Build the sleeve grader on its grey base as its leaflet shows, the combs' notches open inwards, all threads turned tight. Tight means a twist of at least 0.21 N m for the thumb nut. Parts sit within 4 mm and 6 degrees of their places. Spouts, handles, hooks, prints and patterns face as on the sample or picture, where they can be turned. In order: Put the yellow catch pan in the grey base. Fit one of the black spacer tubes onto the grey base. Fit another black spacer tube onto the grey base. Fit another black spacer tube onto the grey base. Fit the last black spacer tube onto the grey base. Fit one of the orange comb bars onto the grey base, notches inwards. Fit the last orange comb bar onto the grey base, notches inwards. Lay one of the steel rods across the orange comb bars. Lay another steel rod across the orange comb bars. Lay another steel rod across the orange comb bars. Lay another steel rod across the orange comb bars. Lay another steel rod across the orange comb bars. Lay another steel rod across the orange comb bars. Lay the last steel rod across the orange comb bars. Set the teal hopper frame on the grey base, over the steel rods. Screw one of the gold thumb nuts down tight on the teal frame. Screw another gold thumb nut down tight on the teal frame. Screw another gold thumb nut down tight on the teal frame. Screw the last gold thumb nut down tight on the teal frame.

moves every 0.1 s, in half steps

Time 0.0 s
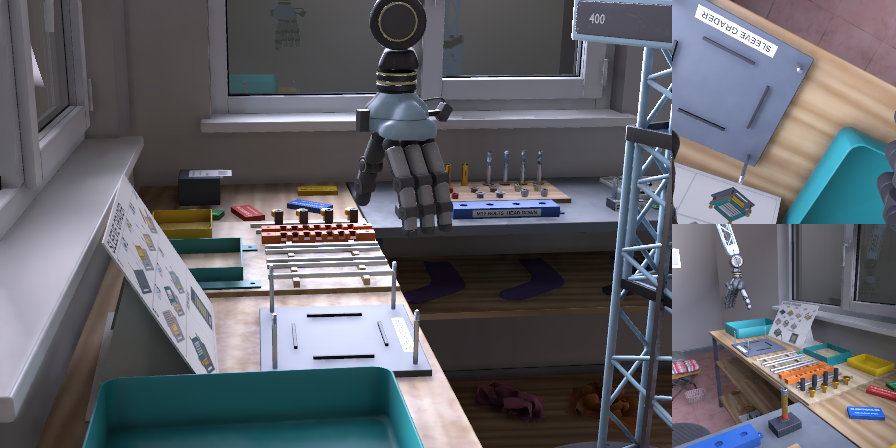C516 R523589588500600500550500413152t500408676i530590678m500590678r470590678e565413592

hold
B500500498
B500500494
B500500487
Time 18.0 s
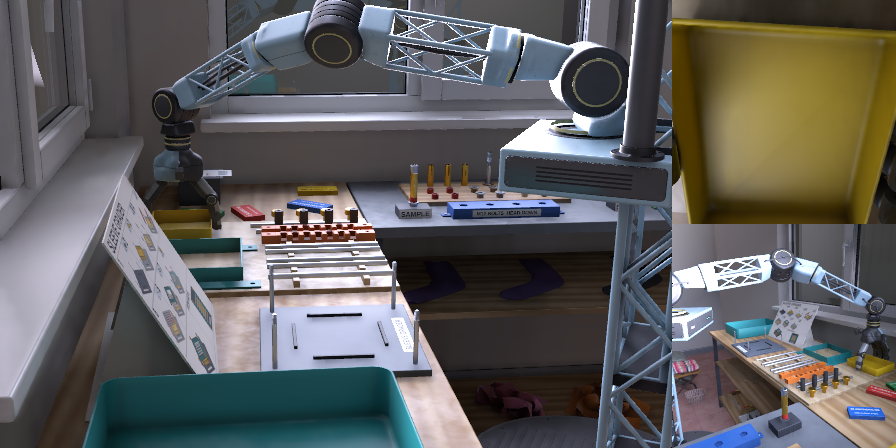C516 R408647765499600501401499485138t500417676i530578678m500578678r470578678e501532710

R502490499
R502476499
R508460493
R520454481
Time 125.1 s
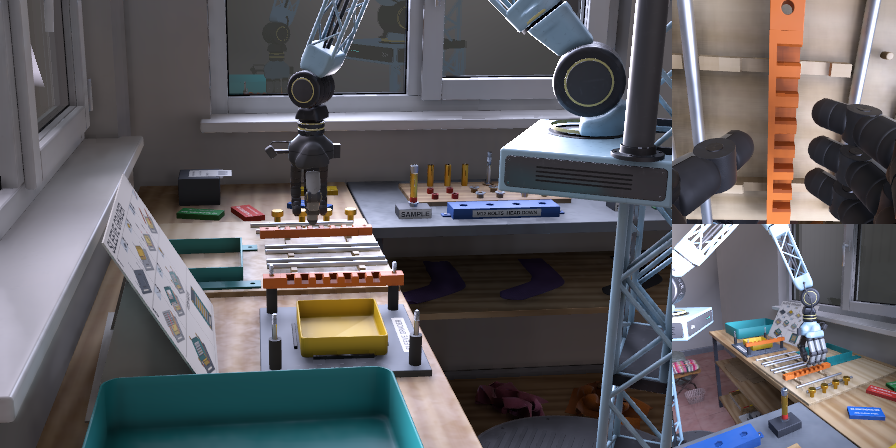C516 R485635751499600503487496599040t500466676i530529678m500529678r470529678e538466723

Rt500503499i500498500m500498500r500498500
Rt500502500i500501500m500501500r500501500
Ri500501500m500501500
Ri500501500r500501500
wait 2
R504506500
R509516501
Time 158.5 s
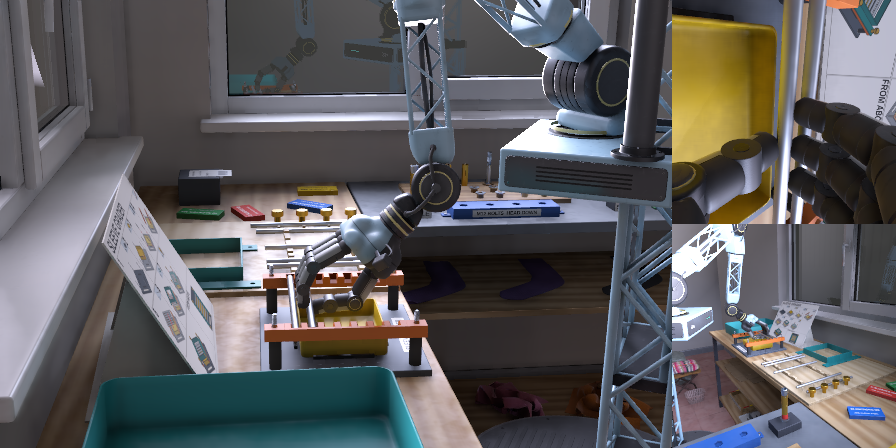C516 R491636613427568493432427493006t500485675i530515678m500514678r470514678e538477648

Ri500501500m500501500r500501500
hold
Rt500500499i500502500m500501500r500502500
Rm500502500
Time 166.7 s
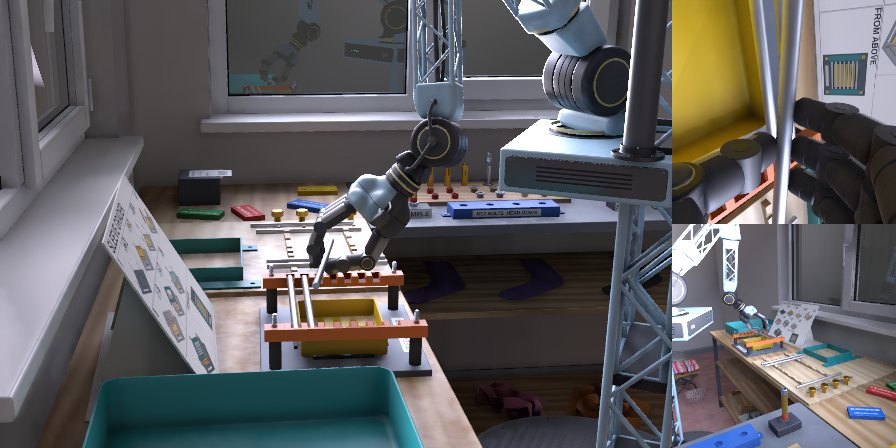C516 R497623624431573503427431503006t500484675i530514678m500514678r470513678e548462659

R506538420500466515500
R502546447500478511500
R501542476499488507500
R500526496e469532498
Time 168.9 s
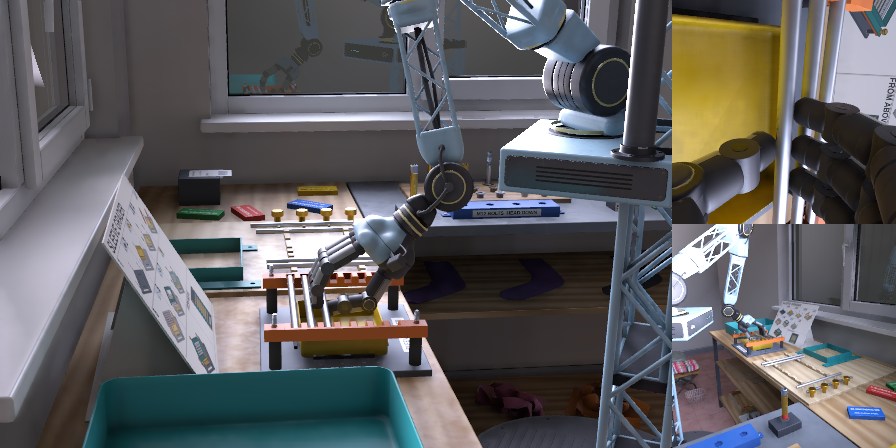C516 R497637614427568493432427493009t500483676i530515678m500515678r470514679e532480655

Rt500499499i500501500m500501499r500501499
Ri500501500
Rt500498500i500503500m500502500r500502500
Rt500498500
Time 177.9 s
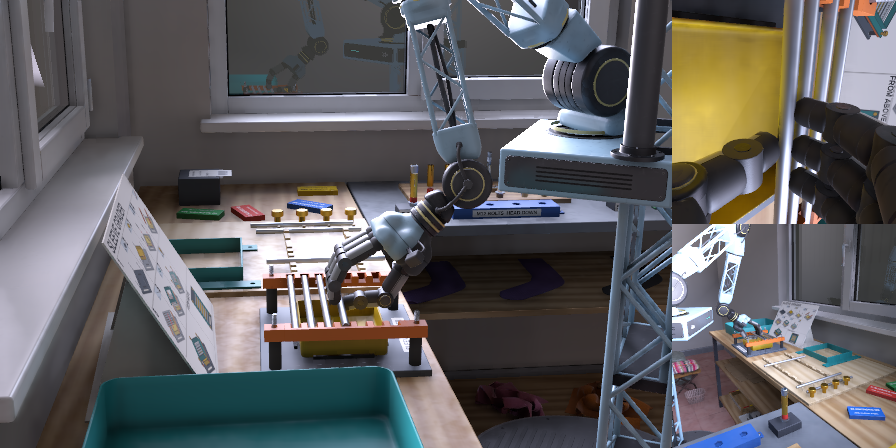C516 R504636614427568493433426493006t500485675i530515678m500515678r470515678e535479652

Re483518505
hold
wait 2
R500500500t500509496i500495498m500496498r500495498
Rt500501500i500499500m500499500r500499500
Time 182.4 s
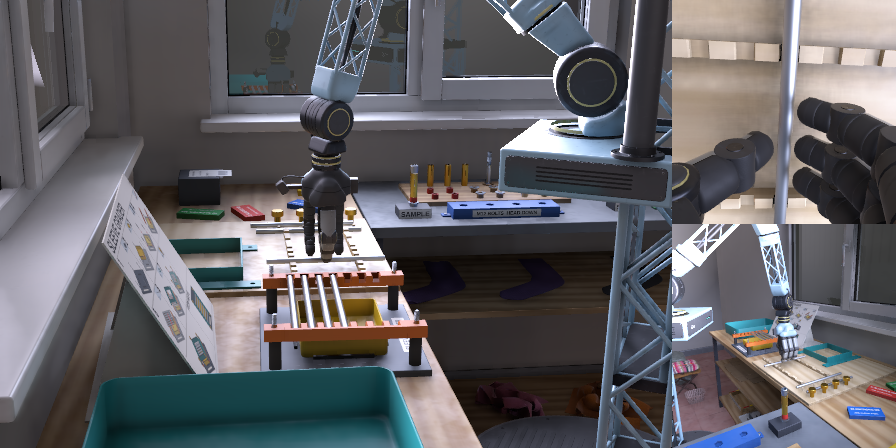C516 R495645706499600507488493599015t500480676i530518678m500518678r470519678e535467714

R506532500
R503520501
hold
R500500500
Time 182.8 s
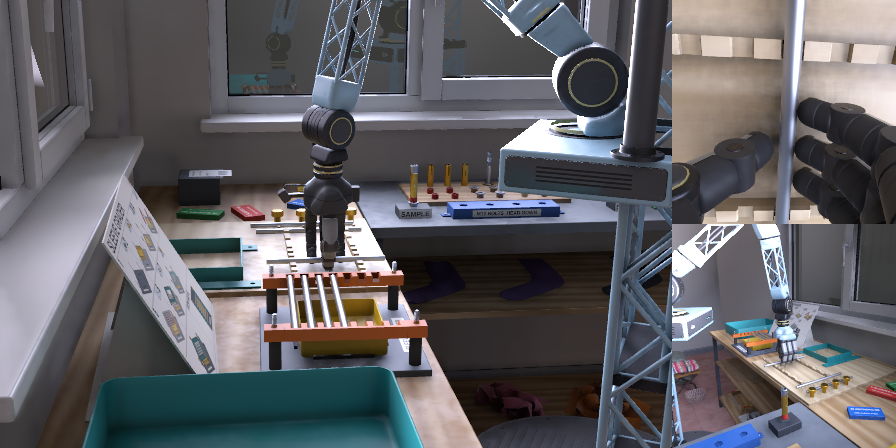C516 R495648706499600507488493599015t500480675i530518678m500518678r470519678e532469712

hold
hold
Rt500502501i500496500m500497501r500496500
Rt500504501i500494500m500495501r500494500
Rm500495500
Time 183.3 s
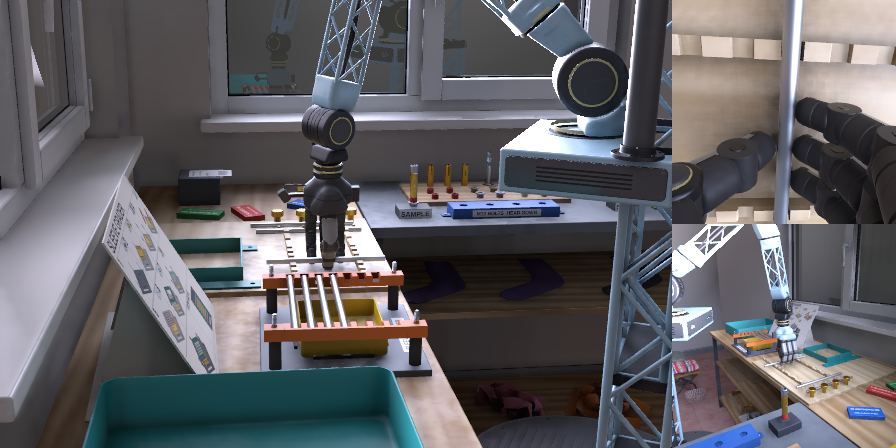C516 R495648706499600507488493599011t500482676i530516679m500516679r470516679e532469712

Rt500505500i500500499m500493500r500498500
Rt500501499i500498499m500497499r500498499
Rt500508497i500494498m500494498r500495498
Rt500514494i500490497m500491496r500491497
Rt500519491i500488496m500488495r500488496
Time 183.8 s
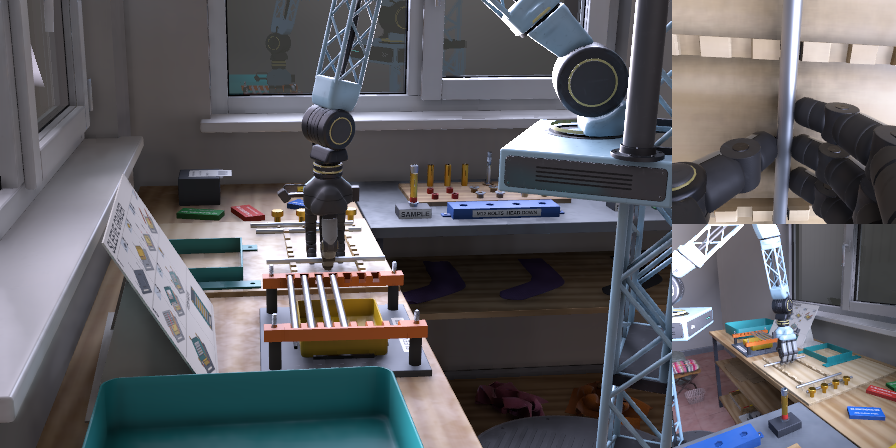C516 R495648706499600507488493599007t500484676i530514678m500514679r470514678e532469712

hold
Ri500488496
R500490500
R500474500m500488495
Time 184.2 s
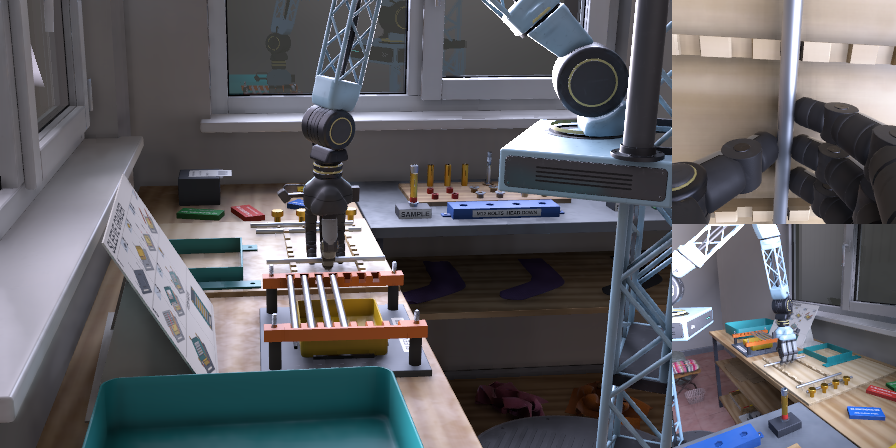C516 R495648706499600507488493599006t500485675i530514678m500514679r470514678e532469712

R502448499
R502420499e559446528
R502408488503494501500e567440512
R506418467507484501500e558448479
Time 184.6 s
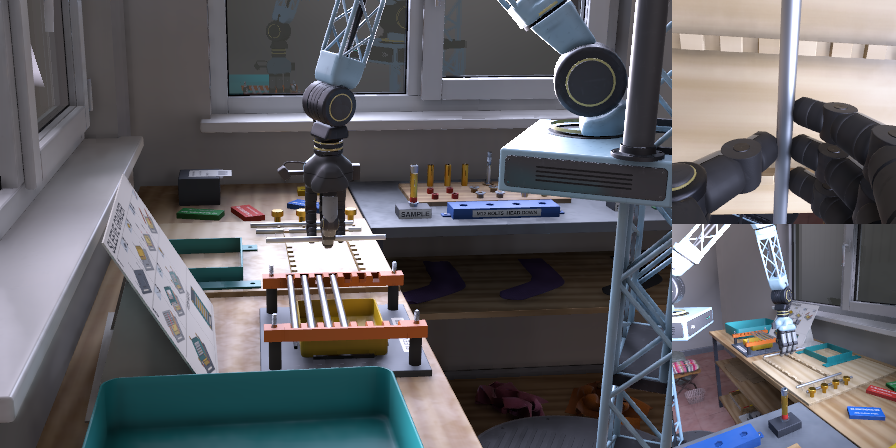C516 R495634706498600508486492599006t500484675i530513679m500514679r470514678e543460715

R509442442513474501500e542460444
R511462426516468502500e528472420
R514476423517464504500e519482419
R513484421517462506500e514488428
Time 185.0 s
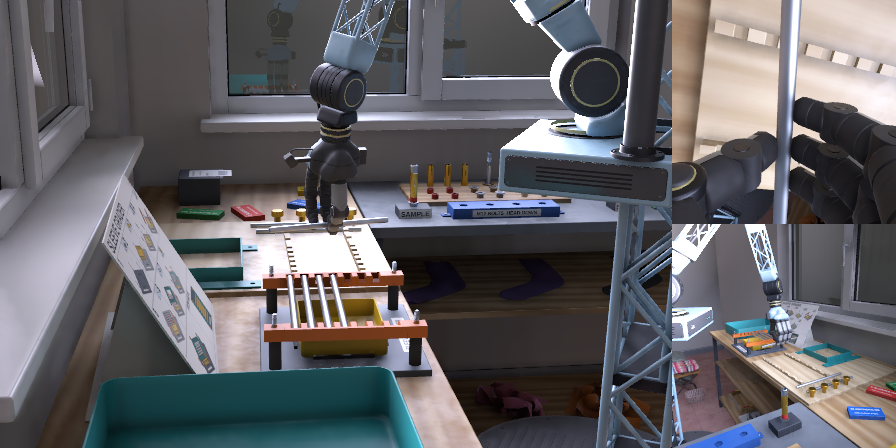C516 R497625694495599516470484594006t500484675i530513679m500514679r470514678e549453701

R513490421518462508500e509496436
R515496420516462508500e508498430
R515496420515462509500e514498423
R516496422513464512500e517498420
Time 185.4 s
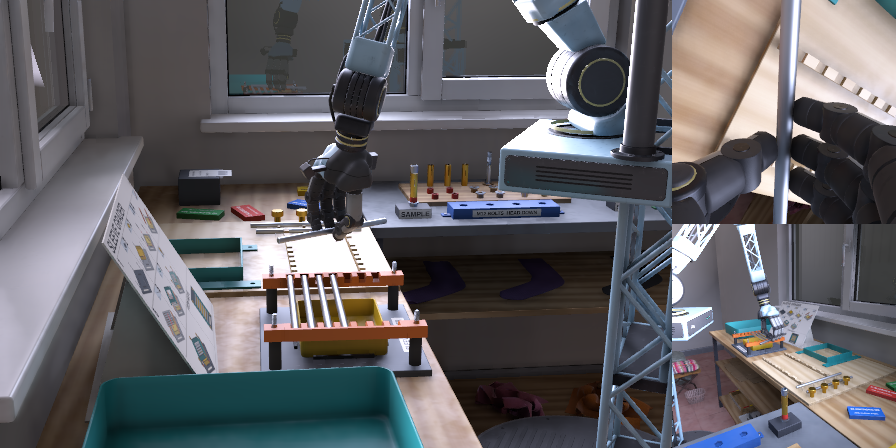C516 R500624677482595525445469578006t500484675i530513678m500514679r470514678e551452687

R515498425513464512500e520500421
R514498423513462512500e519502425
R516498422512462514500e520506432
R516496422510462515500
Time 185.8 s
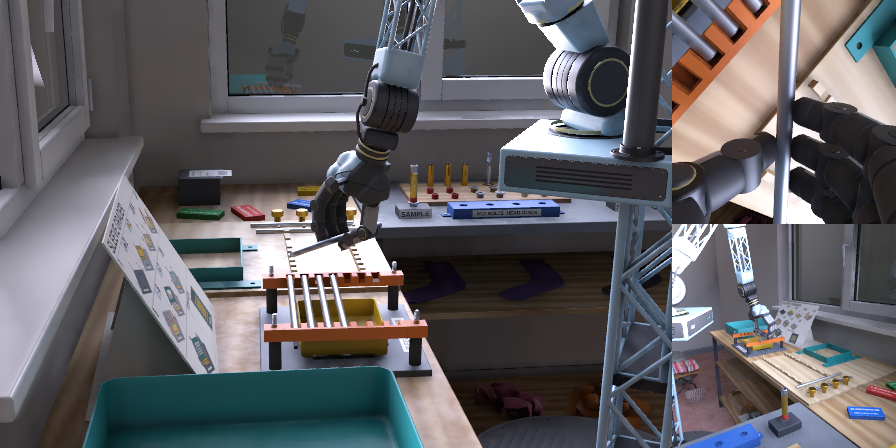C516 R503623661467590527430457557006t500484675i530513678m500513679r470514678e555453672

R517498424510462515500e508508451
R515498425510464515500e502512458
R515498425509464516500
R515496425507462517500
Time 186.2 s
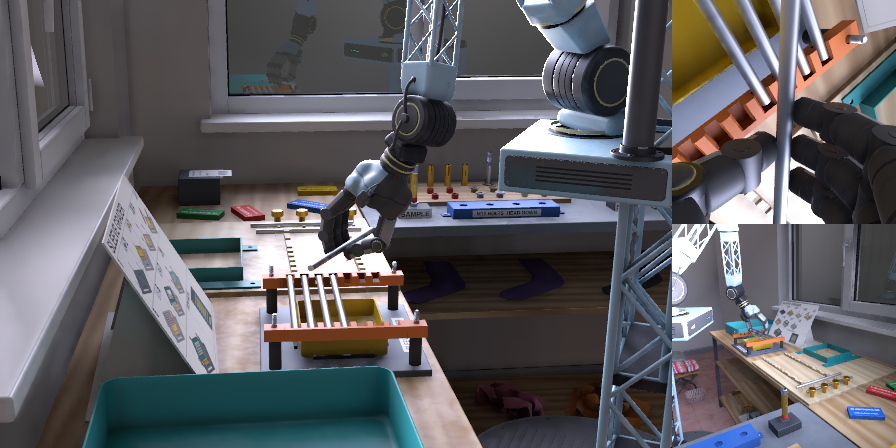C516 R505623645451584523423446535006t500484675i530513678m500513679r470514678e557455662

R516498427505462517500
R516500427503462518500
R516500427503462518500
R515502425503462518500
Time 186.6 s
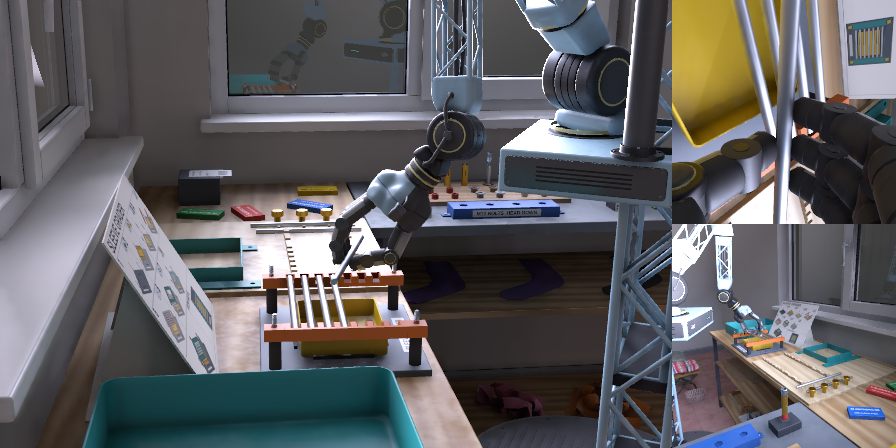C516 R508623630437577510424436512006t500484675i530513678m500513679r470514678e557458654

R513514432500464517500
R511532437500466515500
R509544453499474513500e445564466
R506546472499484509500e432566487
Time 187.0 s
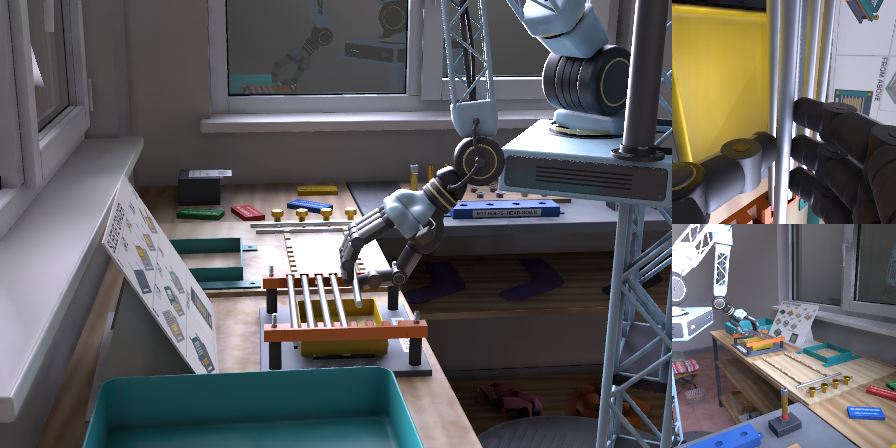C516 R510628616428569495431428495006t500484675i530513678m500513679r470514678e551467645

R501534491e441550504
R500516500
hold
hold
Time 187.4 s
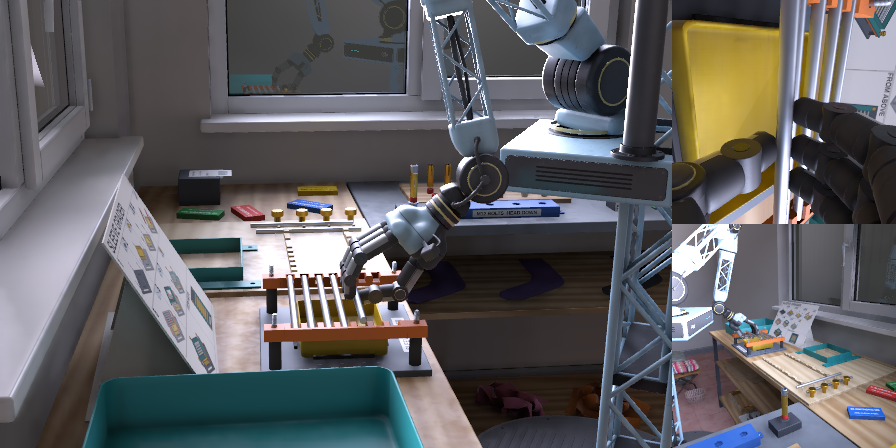C516 R510632614427568493433427493006t500484675i530513678m500513679r470514678e543474645

hold
hold
hold
R499508503e485512506
R499518503e471524509
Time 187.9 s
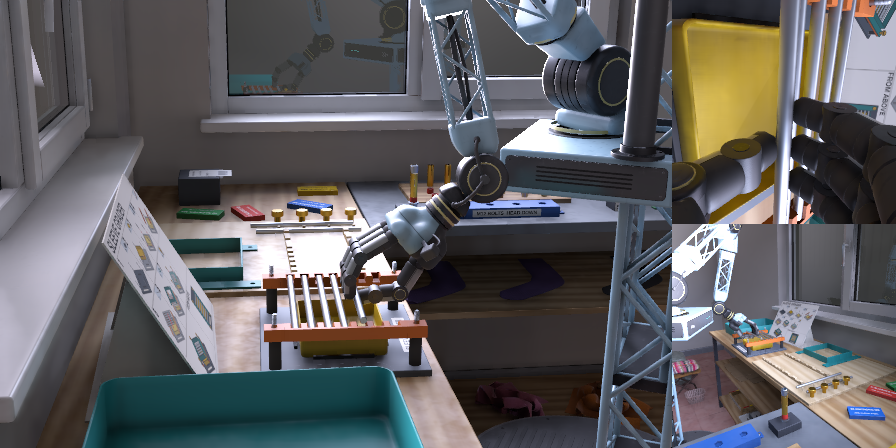C516 R510633615427568493432427493006t500484675i530513678m500513679r470514678e543475646

R499522503e466530512
R500516500e471524509
R500510500
hold
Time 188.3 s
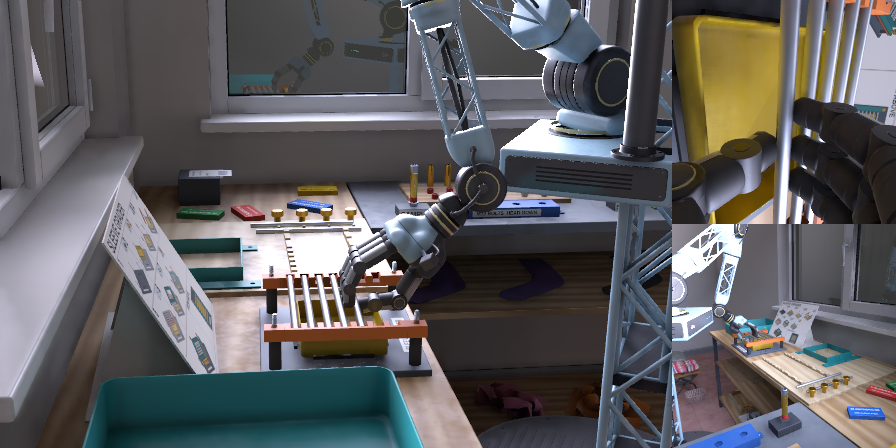C516 R510637615427568493432427493006t500484675i530513678m500513679r470513678e537480647

hold
R501498502
hold
hold
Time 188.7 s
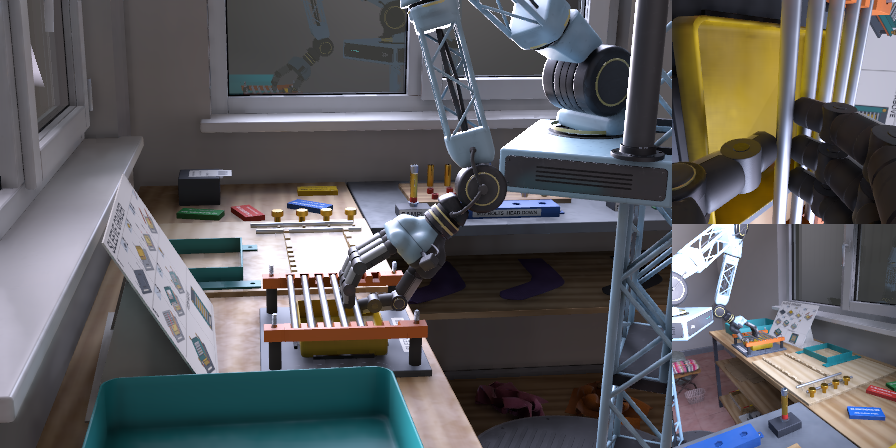C516 R510637615427568493432427493006t500484675i530513678m500513678r470513678e537480648

hold
R500500500t500514495i500492497m500492497r500492497
Rt500505498i500497499m500497499r500497499
Rt500499500i500501500m500501500r500501500
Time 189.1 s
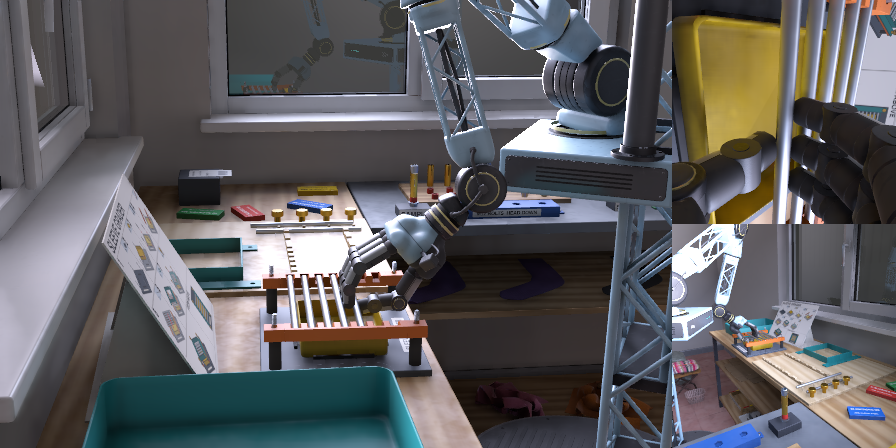C516 R510637615427568493432427493007t500483676i530513679m500513679r470513678e537480648

hold
Ri500501500m500501500r500501500
Rt500500499i500501500m500501500r500501500
Rt500497500i500503500m500503500r500503500
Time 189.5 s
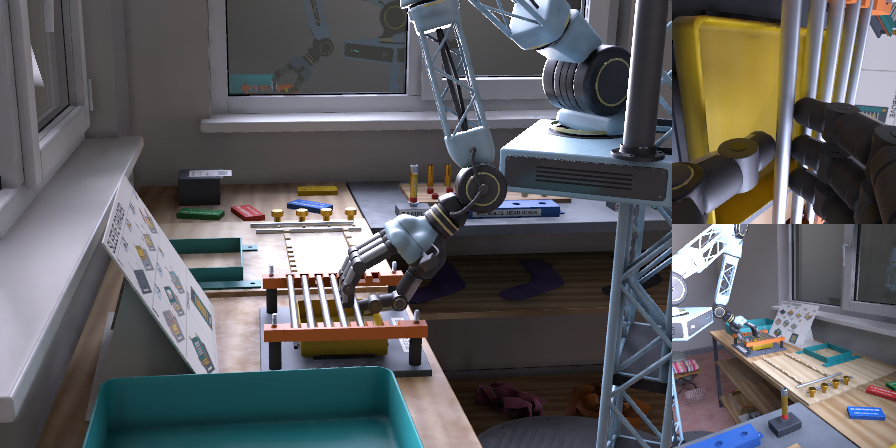C516 R510637615427568493432427493010t500482676i530515679m500515679r470515679e537480647

Ri500504500m500504500r500504500
Rt500496500i500504500m500505500r500504500
Rt500499500i500504500r500504500
R500498500t500501500
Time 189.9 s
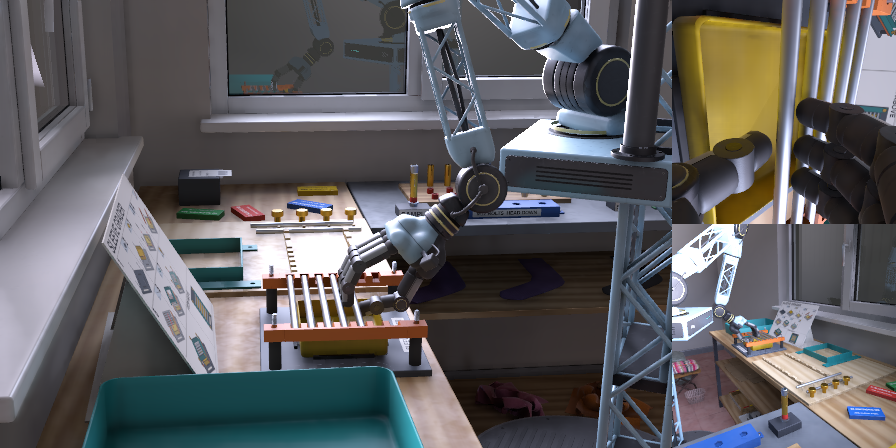C516 R510637615427568493432427493016t500479676i530517678m500518678r470518678e537480647

R504492500m500503500r500503500e498494512
R509482501e496490523
R512466504m500501500r500499500e499478535
R512456502i500499500m500499500
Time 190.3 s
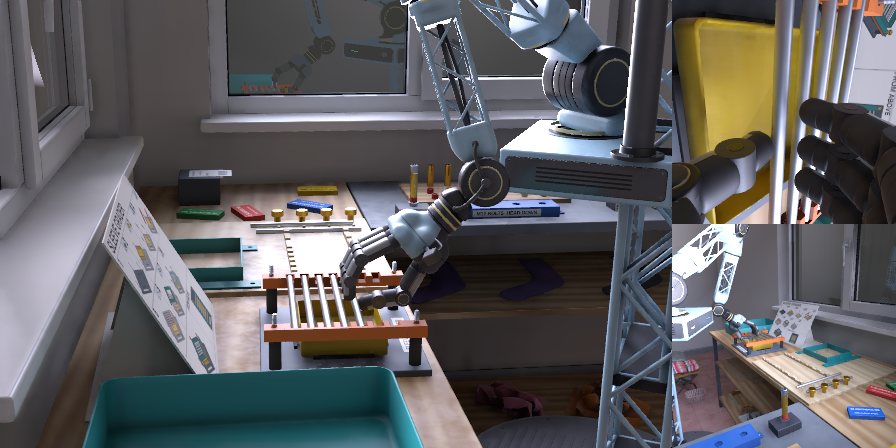C516 R512633615427568493432427493017t500480676i530520678m500520678r470520678e537478651

R507460501
R504472498t500499500m500498500
R502484499
hold
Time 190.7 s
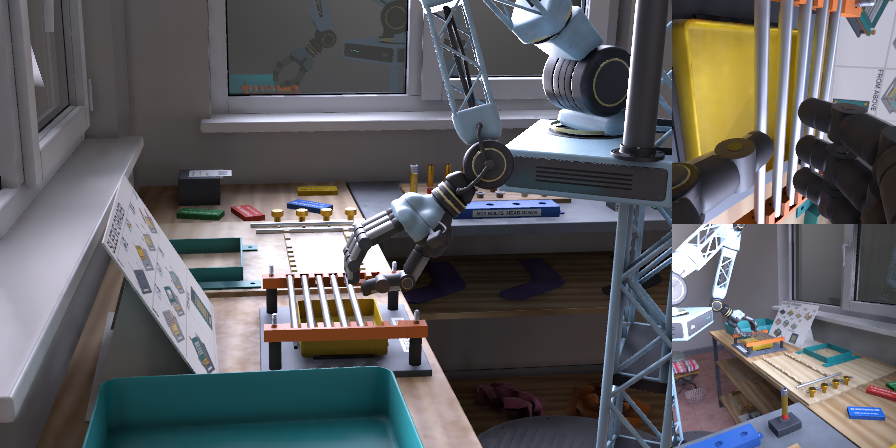C516 R513627615427568493432427493016t500480676i530519678m500519678r470519678e540472655

hold
hold
Ri500501500m500501500
Rt500490504i500515504m500510503r500515504
Rt500470507i500548506m500533506r500548506
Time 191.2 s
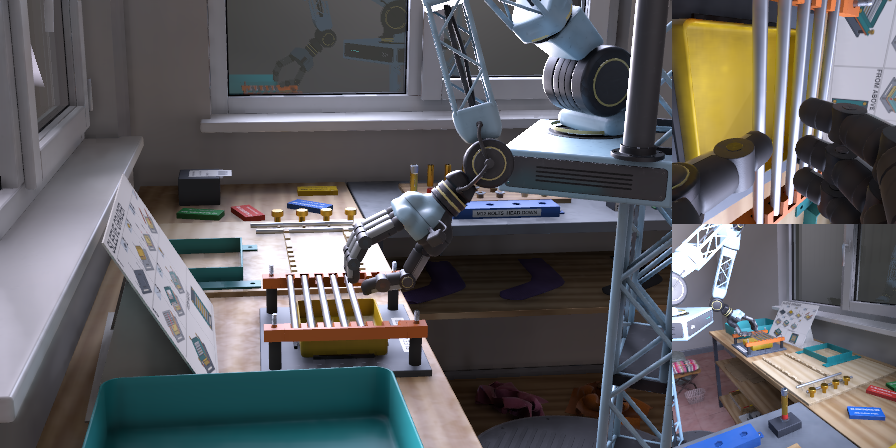C516 R513627615427568493432427493020t500478677i530522679m500521679r470521679e540472655

Rt500443504i500580494m500554504r500580494
Rt500438497i500585477m500555498r500585477
Ri500559475m500543493r500559475
Ri500529482m500523494
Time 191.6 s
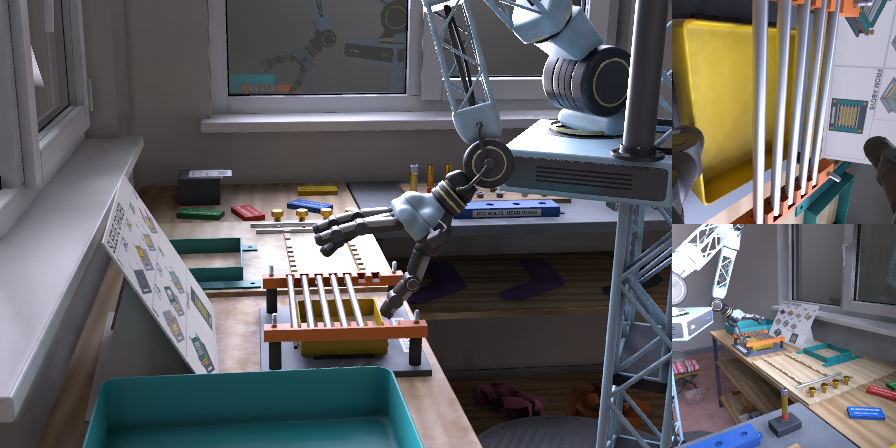C516 R513627615427568493432427493139t500418680i530612667m500580681r470612667e540472655

Rt500488496i500513490r500513490
hold
R501498502t500499499m500499500
R499484503t500505500m500495500
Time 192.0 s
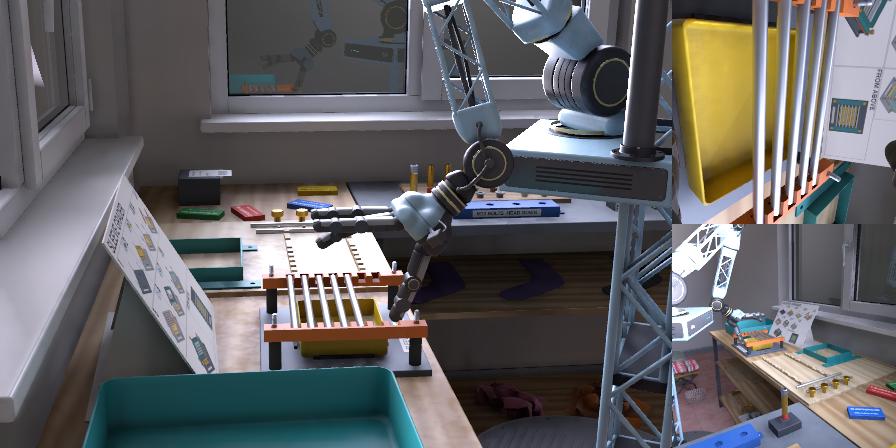C516 R513627615427568493432427493152t500407676i530624658m500590678r470624657e540472655

R499466507499502498500t500509500m500492500
R496442523498506496500t500510499m500490500
R492426544500512494500t500509499m500490500
R484428573500522489500t500508499m500490499
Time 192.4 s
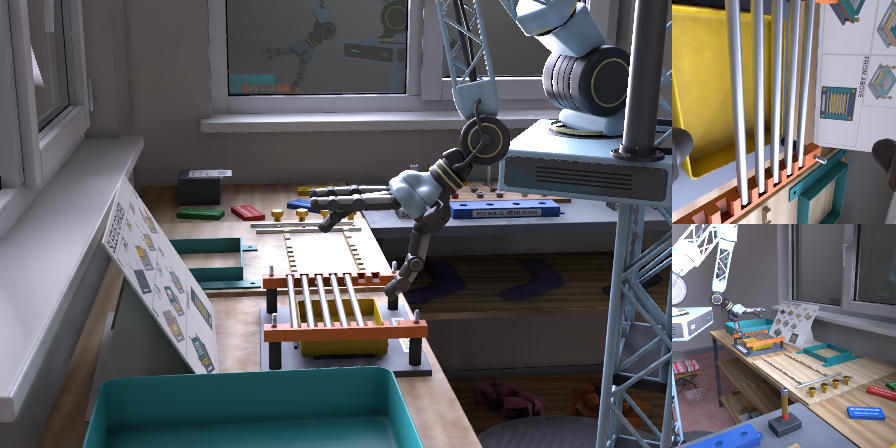C516 R512617620428570496431428496136t500419677i530625657m500578679r470625657e548461663

R480444599500530485500t500507499m500490499
R476466616500534483500t500506499m500490499
R474482623499536481500t500507500m500490500e545456564
R474496627497538482500t500507500m500489500
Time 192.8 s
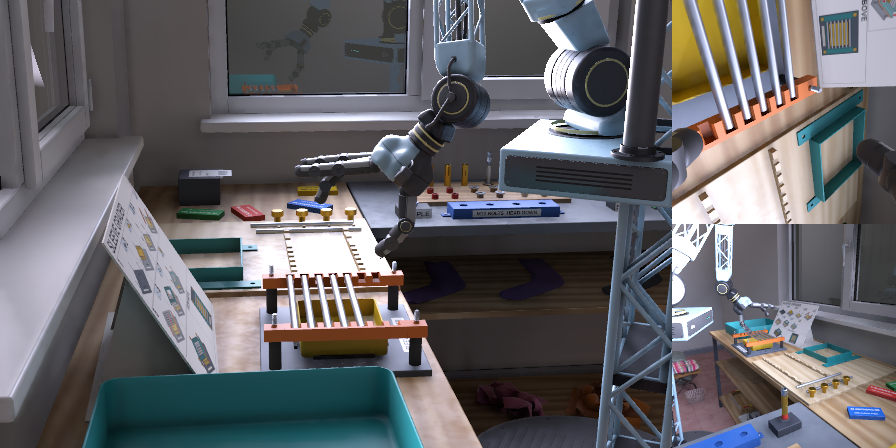C516 R507609642437577510424436513115t500427676i530625657m500565678r470625657e560448678

R473504630497540482500t500508500m500489500
R472510634494540481500t500509500m500488500
R472510632494540481500t500509500m500488500
R473510632493540483500t500509500m500488496
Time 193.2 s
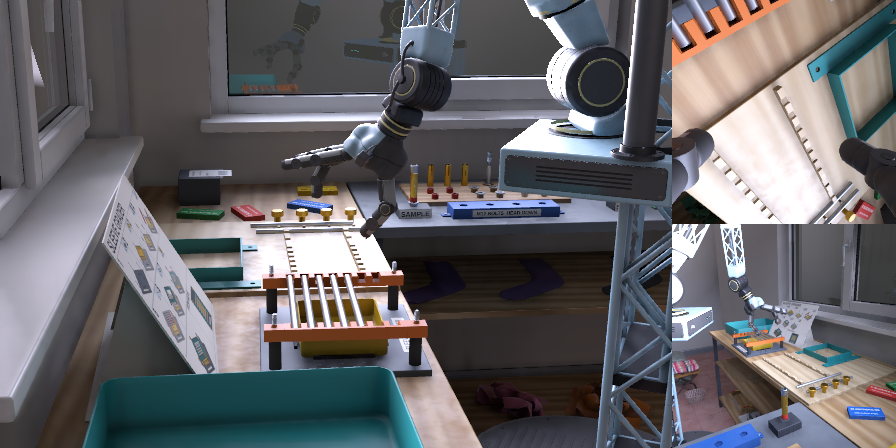C516 R502610669453585522423448537093t500436676i530625657m500552678r470625657e563445690

R473512632491538484500t500509500m500488490
R472514634490538485500t500509500m500489486
R472512634490538485500t500509500m500490487
R473510630488538486500t500509499m500490492
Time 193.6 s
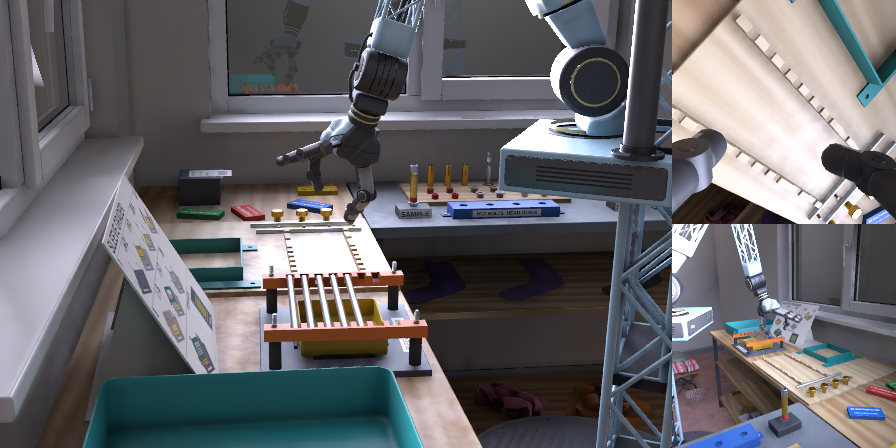C516 R498613693467591526430458557070t500444676i530625657m500537666r470625657e562445702

R474510623488536487500t500510494m500490496e487512559
R476512622489536489500t500511489m500491498e485514543
R476512617487534490500t500511485m500494499e483516537
R475512618485534491500t500510487m500495500e481518542
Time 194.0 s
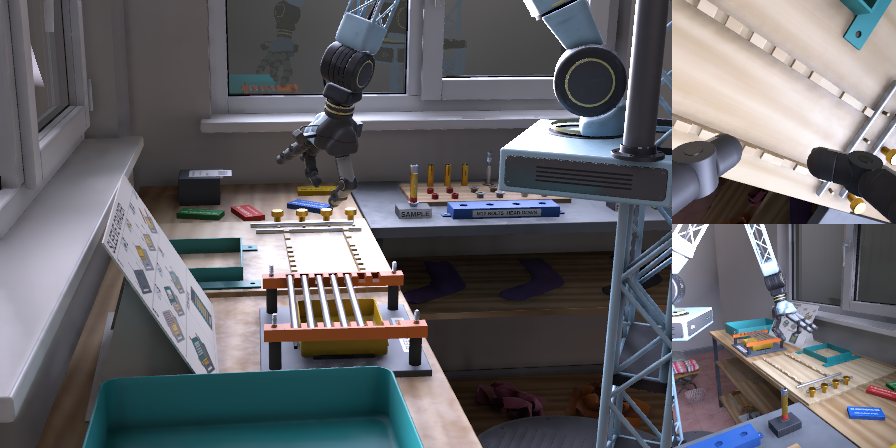C516 R492616721484596524446471579043t500459666i530625657m500525660r470625657e559448713

R475512625485536491500t500510491m500496500e478522552
R476518626486536493500t500508496e472530559
R476526626484536493500t500507499e466536559
R478538621485534495500t500506501e457546559
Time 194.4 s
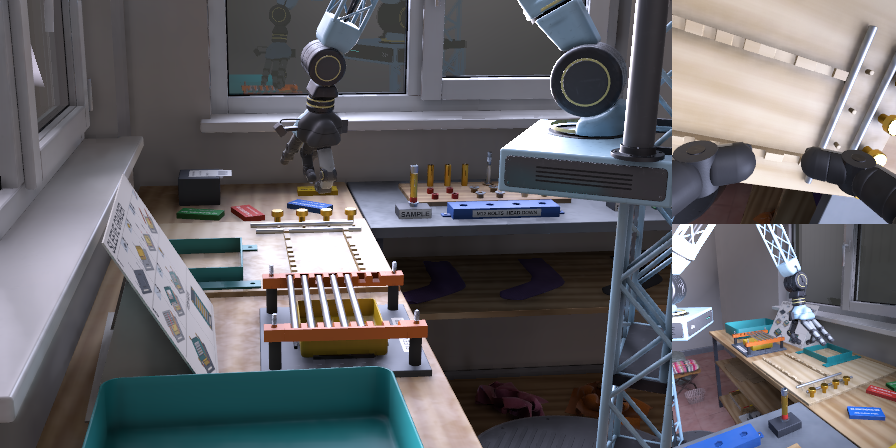C516 R488619746494599516466483593029t500469657i530625657m500522660r470625657e553454725

R477550613485532495500t500506501e456556572
R482564598488528496500
R486578577491522499500t500500499m500498499
R492578549494514500500t500502499i500497502m500494498r500497503
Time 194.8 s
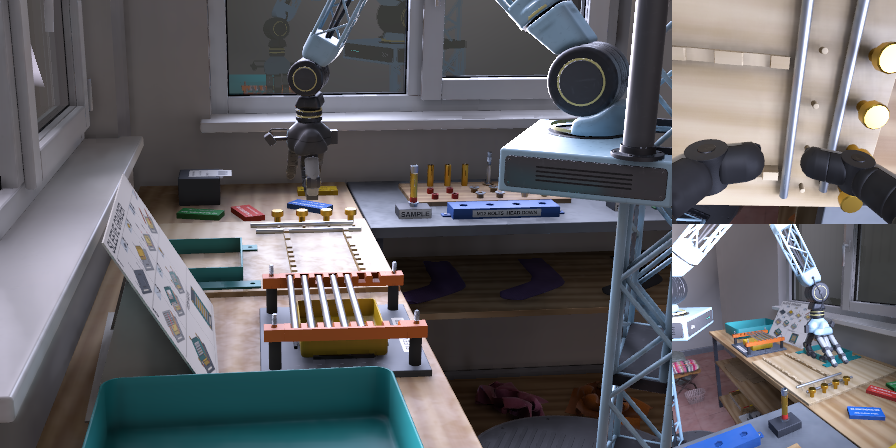C516 R484632767500600507485493599024t500474658i530625657m500521660r470625657e545466741

R496562521t500502500i500499500m500501500r500500499
R499538507501502502500t500502500m500499500r500499500
R500516500i500502498m500503501r500502498
Rt500501500i500502499r500502499
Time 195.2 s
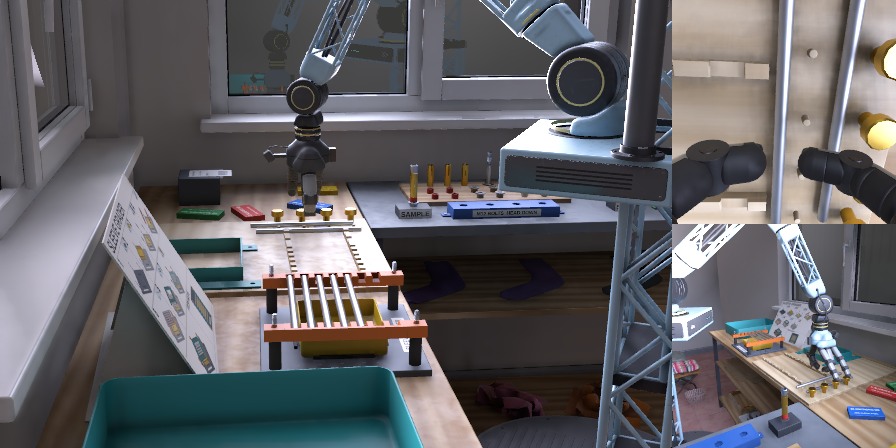C516 R483641770499600505488495599021t500476658i530623657m500520659r470624657e540473745

hold
hold
R506510498
R510524498
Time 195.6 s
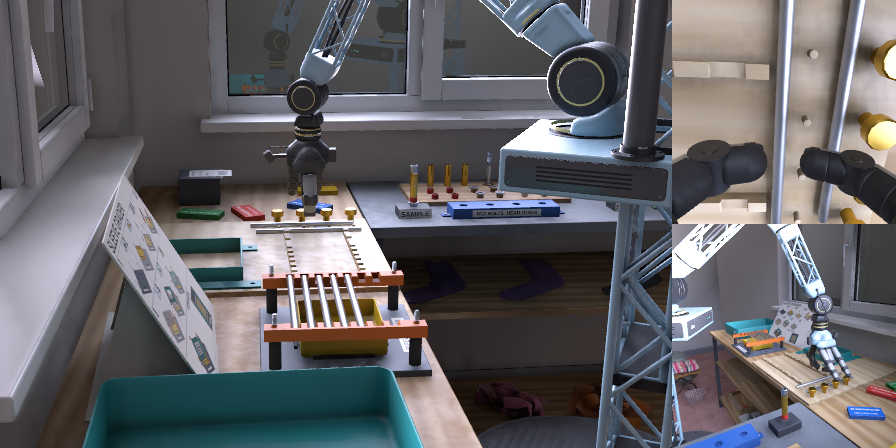C516 R483642769499600506488494599022t500476658i530625657m500521660r470625657e540473745

R510538498
R506544500
R504542500
R503532501
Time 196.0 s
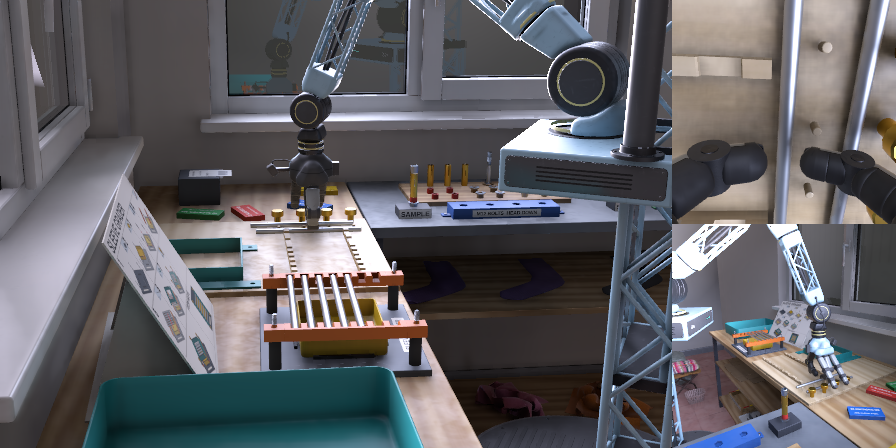C516 R485650769499600506488494599022t500476658i530625657m500521660r470625657e536478746

R502516499
R500506500
hold
hold
R500502500
